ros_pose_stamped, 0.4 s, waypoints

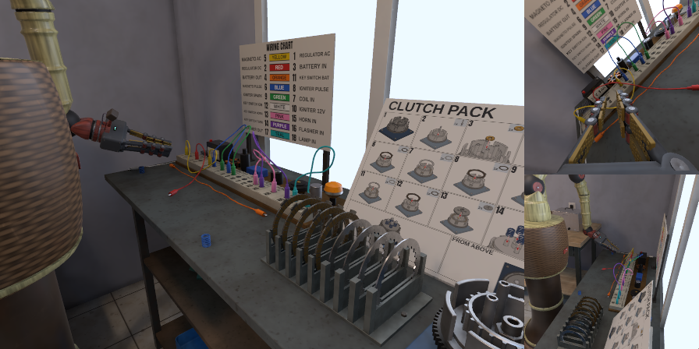R 486 266 105, 90 -27 -35, -42 -72 -55, 20. Camera 104 -704 330, 59 74 -31, 78 -63 -3
pose: {position: {x: 0.4864, y: 0.2657, z: 0.1048}, orientation: {x: -0.738, y: 0.360, z: -0.563, w: 0.094}}
gripper: {position: 0.0204}

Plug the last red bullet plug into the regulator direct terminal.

pose: {position: {x: 0.4665, y: 0.2361, z: 0.1148}, orientation: {x: -0.531, y: 0.705, z: -0.445, w: 0.154}}
